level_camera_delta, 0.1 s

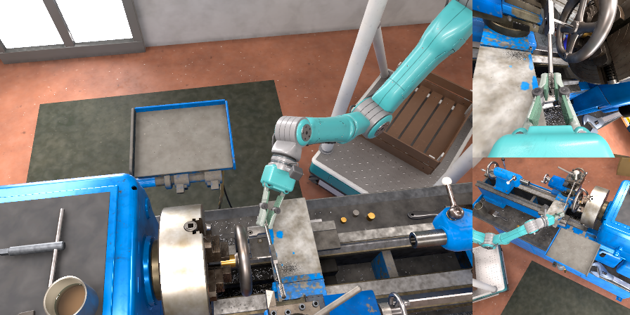R 63 868 356, -31 35 -88, -89 -43 15, 9. Camera 1186, -1 85 53, 100 1 0

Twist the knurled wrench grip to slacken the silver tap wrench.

R500500500499509515491
